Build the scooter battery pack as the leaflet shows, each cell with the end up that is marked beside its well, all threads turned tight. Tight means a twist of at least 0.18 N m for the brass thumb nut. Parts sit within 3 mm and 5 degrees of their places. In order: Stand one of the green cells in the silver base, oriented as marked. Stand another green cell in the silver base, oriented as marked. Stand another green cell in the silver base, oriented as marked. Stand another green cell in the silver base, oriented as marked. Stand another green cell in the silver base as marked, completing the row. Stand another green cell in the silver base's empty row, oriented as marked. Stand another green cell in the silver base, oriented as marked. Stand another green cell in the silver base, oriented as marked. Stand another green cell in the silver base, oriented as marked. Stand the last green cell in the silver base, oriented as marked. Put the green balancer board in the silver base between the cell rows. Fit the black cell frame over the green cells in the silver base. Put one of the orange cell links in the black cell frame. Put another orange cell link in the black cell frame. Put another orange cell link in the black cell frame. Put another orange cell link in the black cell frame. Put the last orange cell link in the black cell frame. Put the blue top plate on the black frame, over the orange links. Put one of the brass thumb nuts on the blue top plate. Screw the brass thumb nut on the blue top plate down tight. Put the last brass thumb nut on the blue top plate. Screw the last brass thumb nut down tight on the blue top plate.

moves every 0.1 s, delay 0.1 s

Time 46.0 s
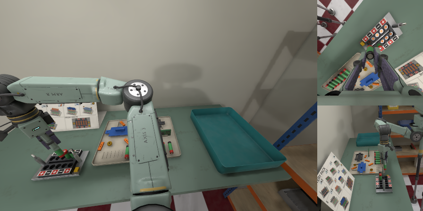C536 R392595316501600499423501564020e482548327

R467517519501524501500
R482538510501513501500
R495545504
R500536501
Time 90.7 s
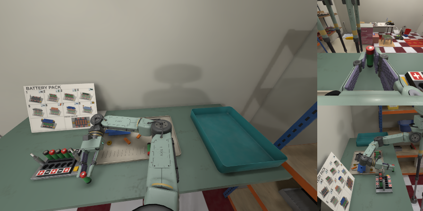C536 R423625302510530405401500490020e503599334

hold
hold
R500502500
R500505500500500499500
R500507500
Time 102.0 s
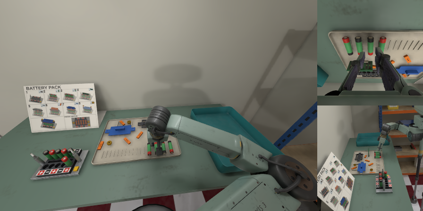C536 R497621334497595531401500489027e581582281

R500526499
R500521499
R500514500e499511499
R500507500
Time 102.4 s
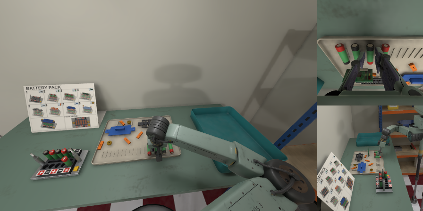C536 R497631334497595531401500489027e581587280

hold
hold
R500500500
R500500500500500500473
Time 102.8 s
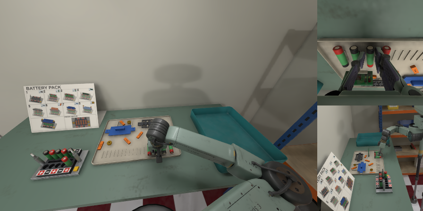C536 R497633334497595531401500489027e581589280

hold
hold
hold
hold
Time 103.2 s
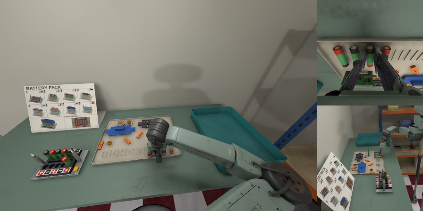C536 R497633334497595531401500489020e581589280

hold
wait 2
R500498500
R500487500
R498474499499500500500
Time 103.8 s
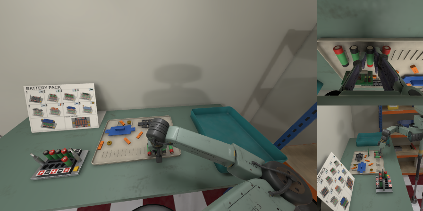C536 R497632334497595531401500489020e581589280

R489464496493500499500
R477462491486500498500
R465474485479500497500e470452548
R457488481474500497500e461459552
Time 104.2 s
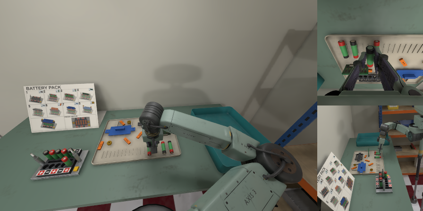C536 R491618331498598518401500489020e577579289

R454496479472500497500e455479553
R453499479471500498500e451492550
R452500479471500497500e449487544
R454500480472500497500e451492537
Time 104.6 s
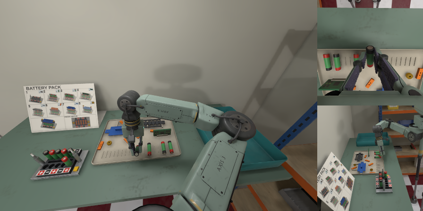C536 R472616322503597477401500489020e559567310

R453499480472501498500e450507535
R454499480472501498500e451520532
R454499480472500498500e451525528
R453499480472500497500
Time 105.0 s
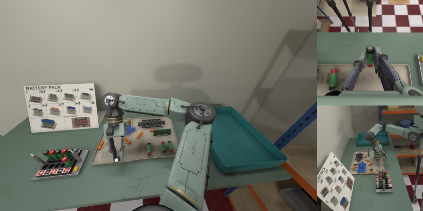C536 R452616314507579440401500489020e538569325

R454499480472500497500
R453500480472500497500
R456508481474501498500e453538509
R461516483476501498500e458540504
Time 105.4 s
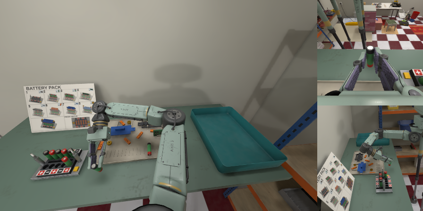C536 R432616306510549413401500488020e516582334

R475522489484501499500e474532500
R488523495492501499500
R497514498
hold
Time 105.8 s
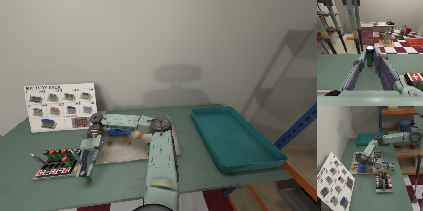C536 R423624302510530405401501489020e503595335

hold
R501500501
hold
hold
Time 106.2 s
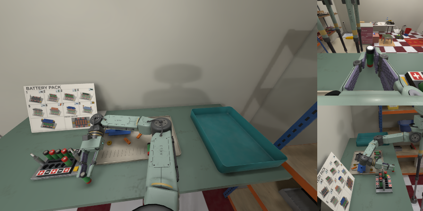C536 R423625302510530405401500490020e503596334

R500503500
R500506500
R500507499501500501500
R500506499
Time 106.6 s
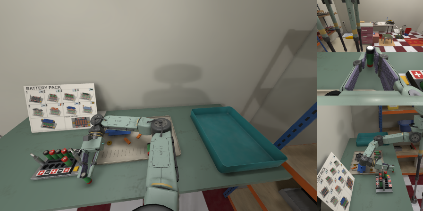C536 R423626302510530405401500490020e503597334

R500504499
hold
hold
hold
R500500500500500500516
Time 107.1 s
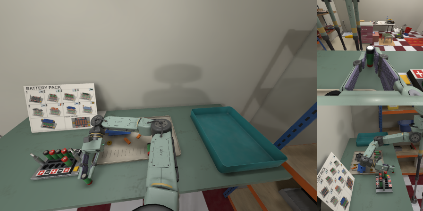C536 R423628301510531406401500490020e503598334

hold
hold
hold
hold
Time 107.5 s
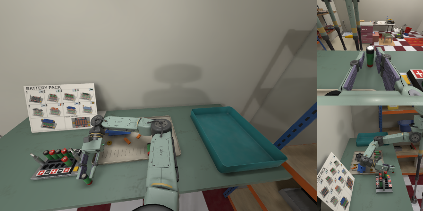C536 R423628301510531406401500490035e503598334

hold
R500500500503500500500
R500499499508500500500
R500498498514500501500
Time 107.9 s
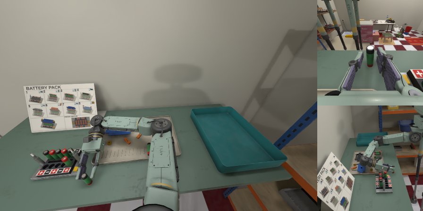C536 R423628301510534407401500490036e503597334

R501497498520500502500
R501496498524500503500e510464502
R500496498525500503500e510461501
R500496497525500503500e507462499
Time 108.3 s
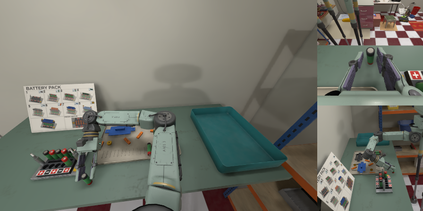C536 R423627300509560420401500489036e507587335

R500496498525500503500e509461497
R501496498525500503500
R500495498525500503500
R500496498525500503500
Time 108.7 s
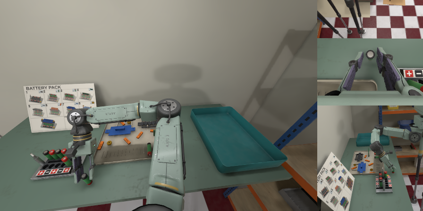C536 R423625299506585447401500489036e510570334

R500496498524500502500
R501495498524500502500
R501495498524500503500e496473492
R501496498520500503500e495491497
